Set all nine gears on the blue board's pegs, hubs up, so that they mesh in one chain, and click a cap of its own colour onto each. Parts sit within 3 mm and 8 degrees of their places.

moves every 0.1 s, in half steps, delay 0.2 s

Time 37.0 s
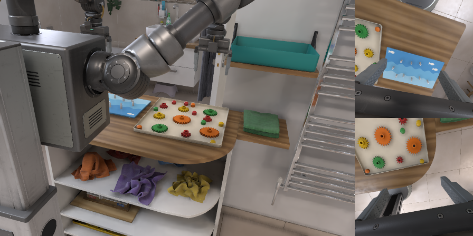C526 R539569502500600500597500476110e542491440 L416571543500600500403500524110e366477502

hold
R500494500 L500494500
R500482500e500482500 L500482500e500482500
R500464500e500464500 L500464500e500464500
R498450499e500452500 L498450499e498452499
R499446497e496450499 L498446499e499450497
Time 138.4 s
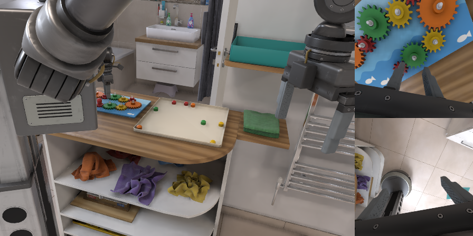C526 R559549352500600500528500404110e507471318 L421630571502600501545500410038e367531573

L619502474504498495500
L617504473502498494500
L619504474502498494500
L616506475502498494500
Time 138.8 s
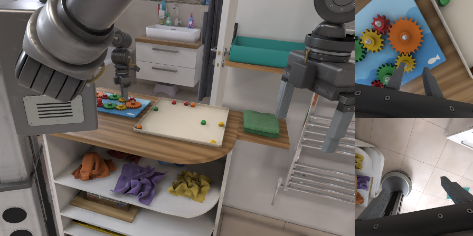C526 R559549352500600500528500404110e507471319 L445630566506600503546500411038e390534582

L618506476502498494500e625506504
L618506476502498494500e621504496
L618504476504498495500e619500491
L616506475504498495500
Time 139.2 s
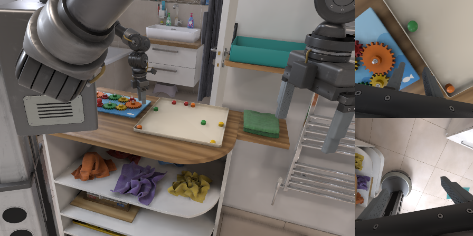C526 R560549352500600500528500404110e507471319 L465631561509600504547500412038e414536585

L616506475502498494500
L614508475502498494500
L614508475503498493500
L616508475505498493500
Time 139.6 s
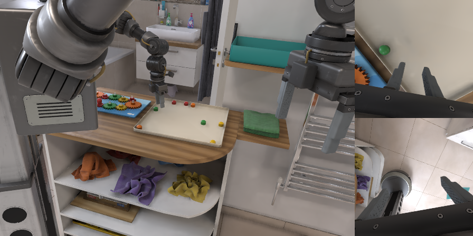C526 R560549352500600500528500404110e507471318 L491633556512599507549500413038e438537582

L618508476504496495500e596506455
L618506476504498495500e597506447
L616506475502498494500e589506444
L614510476503498493500
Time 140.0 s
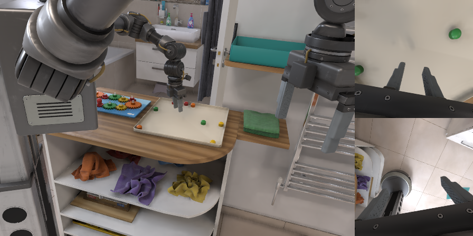C526 R559549352500600500528500404110e507471318 L514634551515598509550500413038e457540574

L607516478505498493500
L584522482504498495500
L555526489504498495500
L526520495
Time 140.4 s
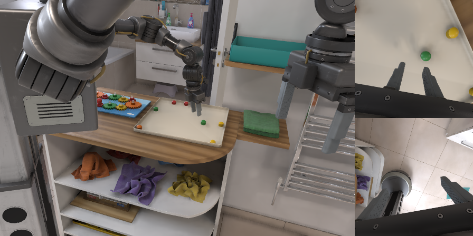C526 R560549352500600500528500404110e507471319 L537637546519598511551500414038e474542562

L506510500
hold
hold
hold
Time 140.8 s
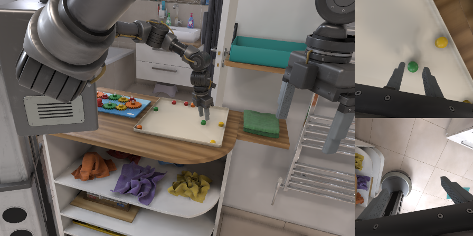C526 R560549352500600500528500404110e507471319 L544640545521597513552500415038e480545556

L501514498
L501528498
L500538500
L499536502
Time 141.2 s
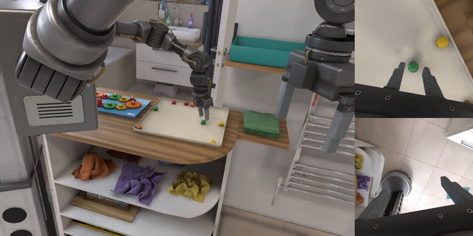C526 R560549352500600500528500404110e507471319 L544641545521597513552500415038e480545556

L500522500
hold
L500500500
hold
